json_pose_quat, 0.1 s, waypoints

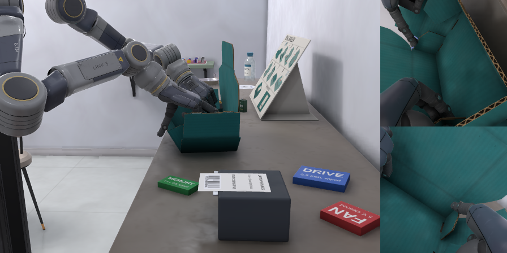R 501 -102 57, 10 11 -99, 98 16 12, 96, tips 13 -28 115, 24 132 109, 5 138 115, -10 40 66, -22 39 60. L 540 92 35, 45 21 -87, -43 90 -1, 0, tips 16 -40 123, 24 -52 125, 5 -53 125, -11 -43 56, -22 -42 51. Base. Camera 591 -1119 342, -8 96 -26, 100 8 -1
{"right": {"position": [0.501, -0.102, 0.057], "rotation": [0.001, 0.645, 0.760, 0.076], "gripper": 0.096, "thumb": [0.013, -0.028, 0.115], "index": [0.024, 0.132, 0.109], "middle": [0.005, 0.138, 0.115], "ring": [-0.010, 0.040, 0.066], "little": [-0.022, 0.039, 0.060]}, "left": {"position": [0.540, 0.092, 0.035], "rotation": [0.250, -0.213, 0.943, 0.053], "gripper": 0.000, "thumb": [0.016, -0.040, 0.123], "index": [0.024, -0.052, 0.125], "middle": [0.005, -0.053, 0.125], "ring": [-0.011, -0.043, 0.056], "little": [-0.022, -0.042, 0.051]}, "base": [0.000, 0.000, 0.000]}

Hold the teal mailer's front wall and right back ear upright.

{"right": {"position": [0.500, -0.102, 0.052], "rotation": [-0.006, 0.646, 0.760, 0.070], "thumb": [0.016, -0.014, 0.123], "index": [0.024, 0.135, 0.106], "middle": [0.004, 0.137, 0.116], "little": [-0.021, 0.039, 0.060]}, "left": {"position": [0.541, 0.093, 0.032], "rotation": [0.248, -0.212, 0.944, 0.054], "gripper": 0.001, "thumb": [0.021, -0.065, 0.111], "index": [0.021, -0.039, 0.119], "middle": [0.005, -0.043, 0.120], "little": [-0.021, -0.041, 0.051]}, "base": [0.000, -0.001, 0.000]}
